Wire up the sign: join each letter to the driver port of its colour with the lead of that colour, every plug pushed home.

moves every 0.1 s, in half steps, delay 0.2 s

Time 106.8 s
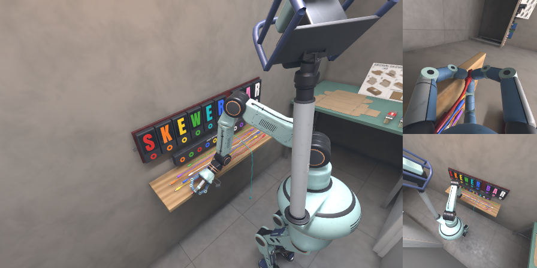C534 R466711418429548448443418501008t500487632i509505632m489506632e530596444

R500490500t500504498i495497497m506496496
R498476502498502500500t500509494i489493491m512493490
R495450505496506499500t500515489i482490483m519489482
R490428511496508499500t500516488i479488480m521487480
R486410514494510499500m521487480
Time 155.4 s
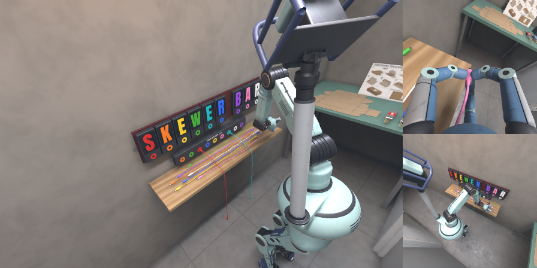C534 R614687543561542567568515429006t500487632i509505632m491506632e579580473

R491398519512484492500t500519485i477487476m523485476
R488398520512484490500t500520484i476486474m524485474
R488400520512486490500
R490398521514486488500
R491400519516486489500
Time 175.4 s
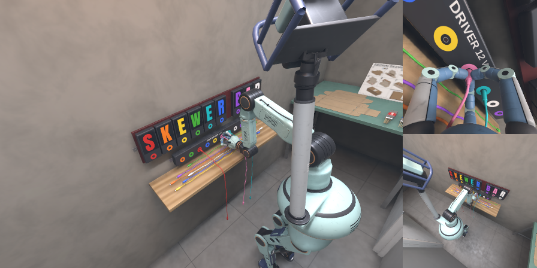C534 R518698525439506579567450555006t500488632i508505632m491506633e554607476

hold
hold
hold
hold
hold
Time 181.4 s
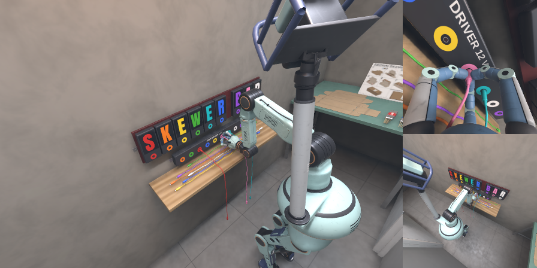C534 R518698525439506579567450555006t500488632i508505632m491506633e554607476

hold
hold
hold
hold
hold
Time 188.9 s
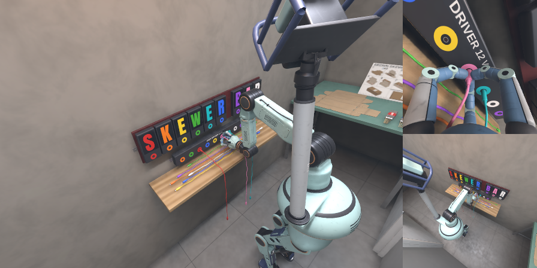C534 R518698525439506579567450555006t500488632i508505632m491506633e554607476

hold
hold
hold
hold
hold
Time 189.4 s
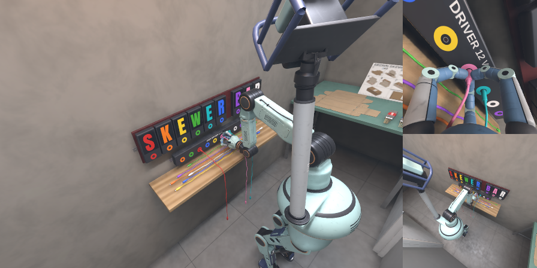C534 R518698525439506579567450555006t500488632i508505632m491506633e554607476

hold
hold
hold
hold
hold
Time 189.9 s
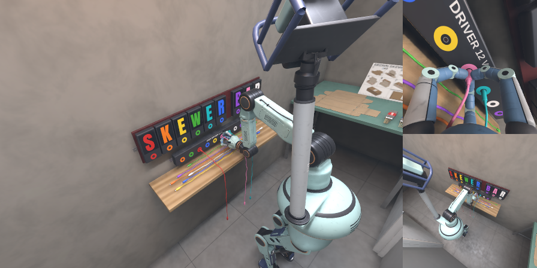C534 R518698525439506579567450555006t500488632i508505632m491506633e554607476

hold
hold
hold
hold
hold
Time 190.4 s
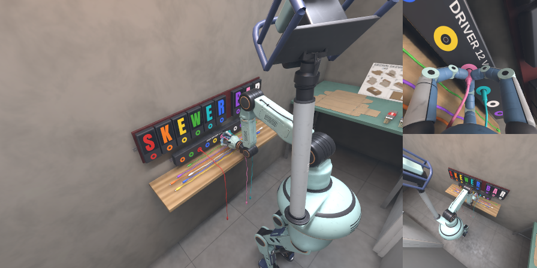C534 R518698525439506579567450555006t500488632i508505632m491506633e554607476

hold
hold
hold
Rt500515489i481488482m520488482
Rt500502499i497498499m503498499
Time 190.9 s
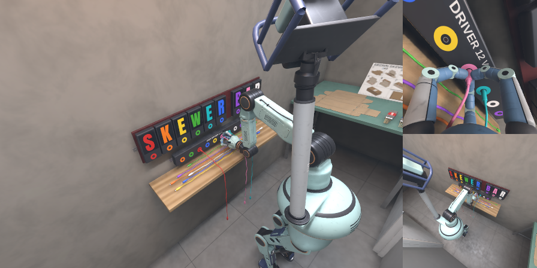C534 R518698525439506579567450555006t500488632i508505632m491506633e554607476

Rt500498500i501501500m499501500
Rt500496500i503502500m497502500
Rt500493499i508505499m493504499
Rt500493499i509505499m492504499
Rt500498500i506503500m495502500
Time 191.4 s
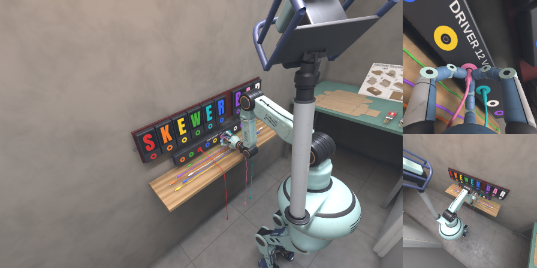C534 R518698525439506579567450555010t500485633i510506633m489507633e554607476

Ri502501500m499501500
R503500496
R510500488
R520496475
R528486464
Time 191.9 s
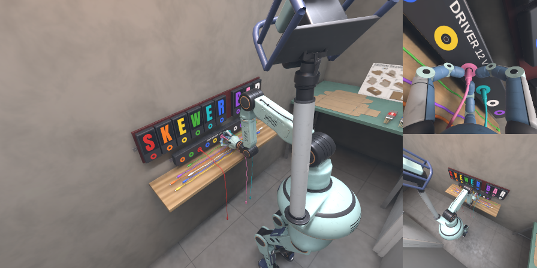C534 R518698525439506579567450555023t500480633i517510632m483510633e554607476

R532472457
R528452456500498498500
R508446453501494494500
R481460446500490486500
R456478438501484480500
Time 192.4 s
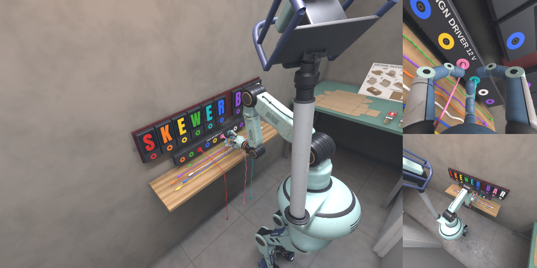C534 R525690514439507579566449556023t500481633i517510632m484510633e556601475

R436496433502478476500
R428506431502474474500
R425508429504472474500
R429508429504472476500
R432510434504474474500
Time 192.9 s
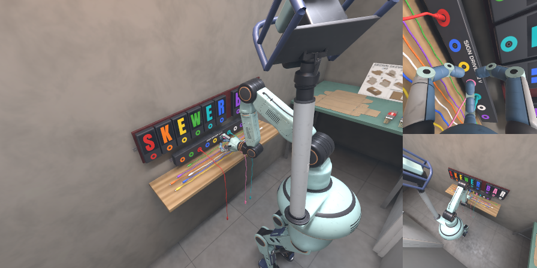C534 R510688496428519566543437565023t500481633i517510632m484510633e550589463

R437510439504474474500
R439512441503474472500
R442512444501474472500
R448512449501476472500
R448512449503476472500
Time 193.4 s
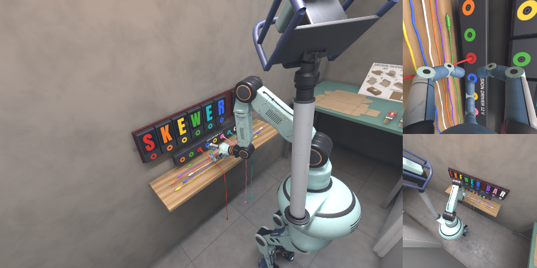C534 R492691478421536549509428568023t500481633i517510632m484510633e544582450

R446512448503474472500
R446514446503474472500
R446512446502474474500
R444512446502474474500
R446512448504474474500
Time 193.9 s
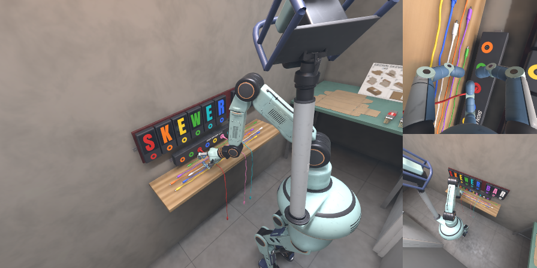C534 R479695464423554534478427565023t500481633i517510632m484510633e543575440

R446512448506472475500
R449512451504472474500
R453510454505474472500
R462506463507476473500
R469502468505476472500
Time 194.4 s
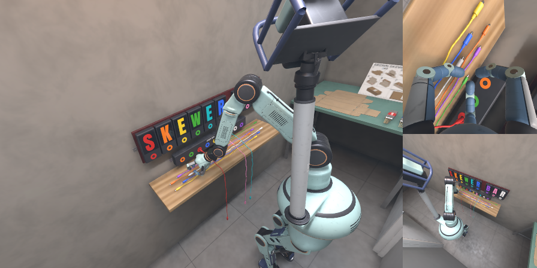C534 R463699448433572516443435550023t500481633i517510632m484510633e540574431

R474502473505476472500
R478500476505476472500
R478500474505476472500
R478500474505476472500
R478502474505474472500
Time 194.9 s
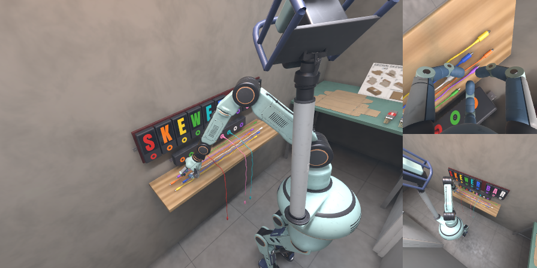C534 R456700441449586508420450533023t500481633i517510632m484510633e537575427

R478500474503474472500
R476500476503476472500
R476500476503476472500
R476502474503474472500
R476502474503474472500
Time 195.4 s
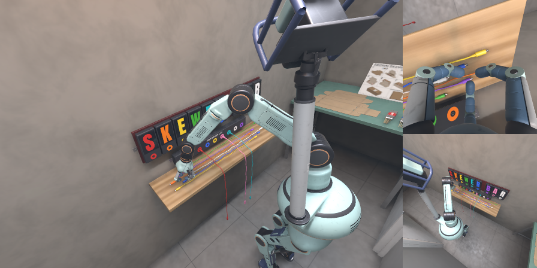C534 R450700433474597502404474509023t500481633i517510632m484510633e531580423

R476502476502476474500
R479502478502480478500
R487502484500486486500
R493502491499494492500
R498500498499498496500
